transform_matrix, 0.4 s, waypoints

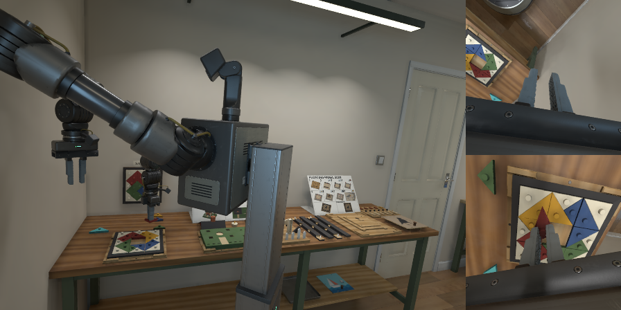R 511 -128 924, -1 0 -100, -91 42 0, 10. L 420 300 1219, 0 0 -100, 29 96 0, 19. Base. Camera -300 767 1434, 39 -91 -14, -91 -41 8
right matrix: -0.417 -0.909 -0.005 0.511 -0.909 0.417 -0.001 -0.128 0.003 0.004 -1.000 0.924; gripper: 0.010
left matrix: -0.956 0.294 -0.002 0.420 0.294 0.956 0.000 0.300 0.002 -0.001 -1.000 1.219; gripper: 0.019
base: 0.000 0.000 0.000

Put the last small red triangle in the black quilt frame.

right matrix: -0.269 -0.963 0.005 0.533 -0.963 0.269 0.001 -0.073 -0.002 -0.005 -1.000 0.867; gripper: 0.000
left matrix: -0.956 0.294 -0.003 0.420 0.294 0.956 -0.001 0.300 0.002 -0.002 -1.000 1.219
